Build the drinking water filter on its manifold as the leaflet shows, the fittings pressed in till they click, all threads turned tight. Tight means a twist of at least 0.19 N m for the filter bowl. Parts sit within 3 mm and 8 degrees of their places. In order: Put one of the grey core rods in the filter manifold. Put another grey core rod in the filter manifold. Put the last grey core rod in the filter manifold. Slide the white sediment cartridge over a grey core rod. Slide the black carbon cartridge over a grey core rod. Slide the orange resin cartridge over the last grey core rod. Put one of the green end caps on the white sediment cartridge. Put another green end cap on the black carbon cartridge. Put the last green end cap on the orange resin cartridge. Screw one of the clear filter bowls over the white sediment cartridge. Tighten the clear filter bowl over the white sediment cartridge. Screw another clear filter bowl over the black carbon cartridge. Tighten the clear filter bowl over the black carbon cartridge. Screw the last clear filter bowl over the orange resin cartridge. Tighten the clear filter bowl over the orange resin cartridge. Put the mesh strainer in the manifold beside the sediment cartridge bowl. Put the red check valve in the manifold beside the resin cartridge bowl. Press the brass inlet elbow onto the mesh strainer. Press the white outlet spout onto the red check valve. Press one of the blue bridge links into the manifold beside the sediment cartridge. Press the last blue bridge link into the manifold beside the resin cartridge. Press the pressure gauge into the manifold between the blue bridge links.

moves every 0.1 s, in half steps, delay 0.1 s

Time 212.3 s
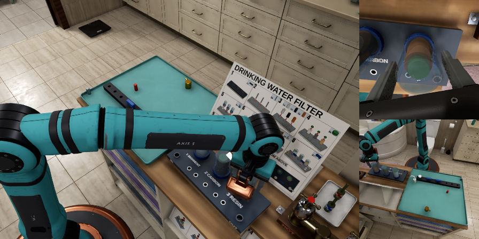C548 R543686350500600500589500455066

R498498501499350498500
R498498500500350498500
R496498500500350500500
R496498499500348500500
R496496498500348500500
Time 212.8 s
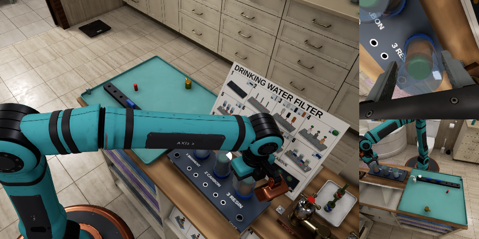C548 R543686350500600500588500548066

R498496499500348500500
R497496500500348500500
R497496499500350500500
R497498499502350499500
R498496498502350500500
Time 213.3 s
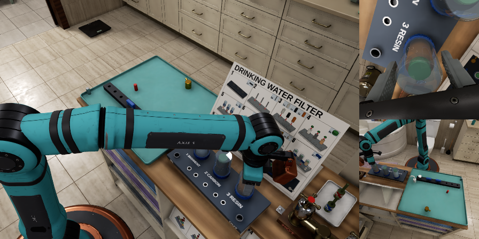C548 R543686350500600500510501600066

R498498500502348500500
R498498500500348500500
R498498499500348500500
R498496499500348500500
R497496500500348500500
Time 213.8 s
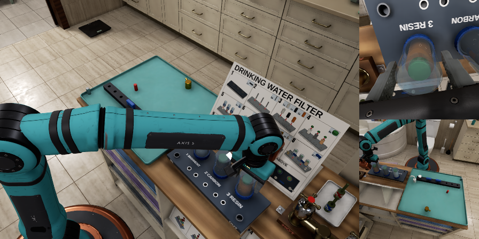C548 R543686350500600500423500564066

R497496499500350500500
R497498499500350500500
R498498498500350500500
R498498500500348500500
R498496500500348502500
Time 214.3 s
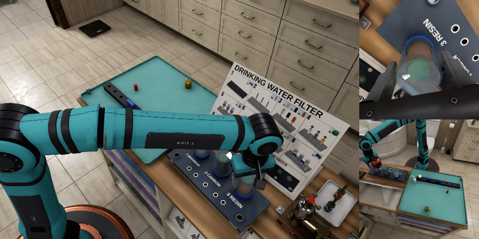C548 R543686350501600500404500472066

R498496499499352502500
R497496501499384502500
R497498500500426500500
hold
hold
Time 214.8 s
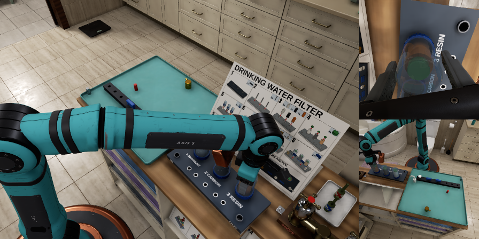C548 R543686350500600500452500413066

hold
hold
R497496499500500500460
R497496499500500500460
R497496499500500500490
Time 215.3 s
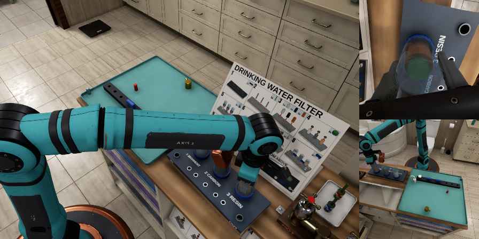C548 R543686350500600500454500411055

R497496499500500500490
R497496499500504500490
R497496499500536500500
R497498499500578500500
R497498499500616500500
R497498499500638500500
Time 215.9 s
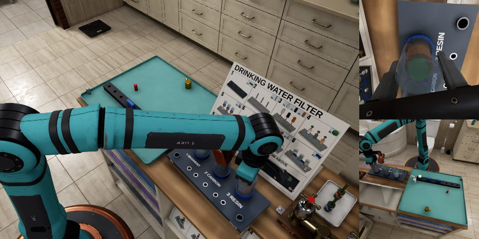C548 R543686350500600500437500422055

R499498499500646500500
R498498499500650500500
R496498498500652500500
R496498499500652500500
R496498498500652500500
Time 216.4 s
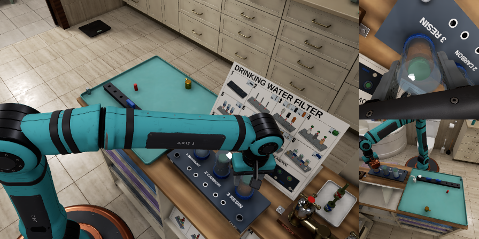C548 R544686350500600500400500505055

R496498499500652500500
R497498499500652500500
R496498498500652500500
R496498498500650500500
R496498499500650500500
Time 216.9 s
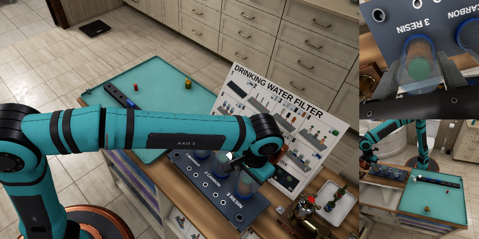C548 R544686350500600500448500586055

R496498498500650500500
R496498499500652500500
R496498500500652500500
R496498499500652500500
R496498499500652500500
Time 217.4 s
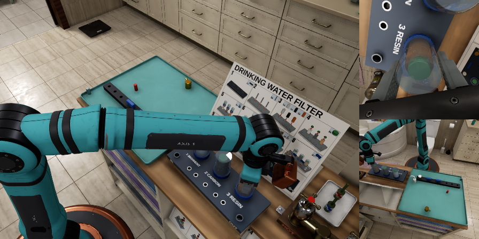C548 R544687350500600500542500591055

R496498500500652500500
R496498501500652500500
R496498499500652500500
R496498500500650500500
R496498501500650500500
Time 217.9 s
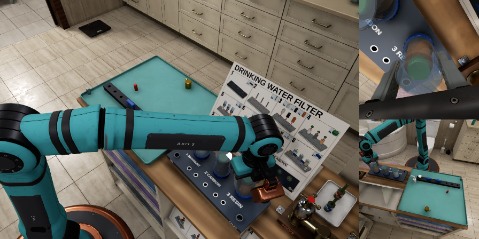C548 R544687350500600500599500516055

R496498500500650500500
R496498500500648500500
R498498501500616500500
R497498499500574500500
hold
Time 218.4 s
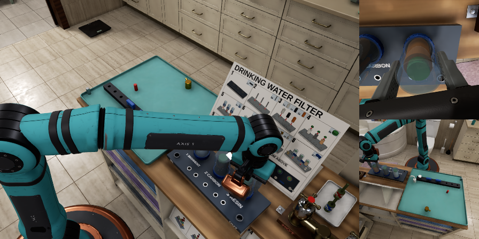C548 R543687350500600500574500433055

hold
hold
hold
R497496500500502500511
hold
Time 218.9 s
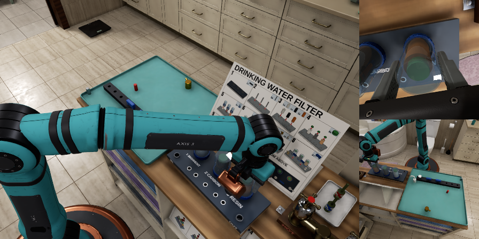C548 R543687350500600500567500426058

R497496500500498500500
R497498500500464500500
R497498500500422500500
R497498500500384500500
R497496500500362500500
